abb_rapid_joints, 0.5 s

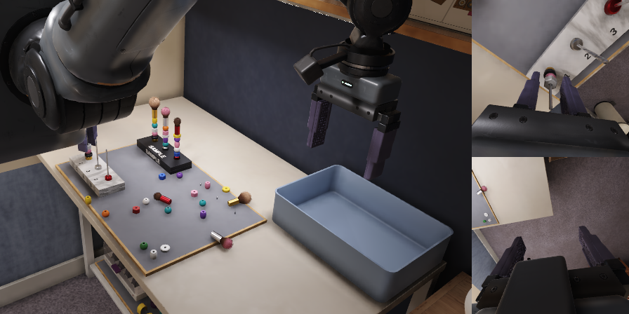R joints 2 132 6 126 -68 38 135, 344 -409 485, 0 0 -100, 0 -100 0, 94. L joints 80 80 -122 101 -50 -9 -131, 322 493 86, 0 0 -100, -87 -50 1, 37. Torso joints 687. Base. Camera -151 -746 792, 57 66 -49, 78 -62 7
T_ROB_R: MoveAbsJ [2.4,131.9,6.0,125.8,-68.3,37.6,134.7], vmax, fine, tool0;
T_ROB_R: g_MoveTo 94.0;
T_ROB_L: MoveAbsJ [80.3,79.6,-121.9,101.5,-49.5,-9.0,-131.1], vmax, fine, tool0;
T_ROB_L: g_MoveTo 36.5;
Set_torso [687.3];
Set_base [0.0,0.0,0.0];

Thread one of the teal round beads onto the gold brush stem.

T_ROB_L: MoveAbsJ [83.7,82.4,-119.0,105.9,-56.1,-9.6,-129.3], vmax, fine, tool0;
T_ROB_L: g_MoveTo 37.5;
Set_base [0.0,0.2,0.0];
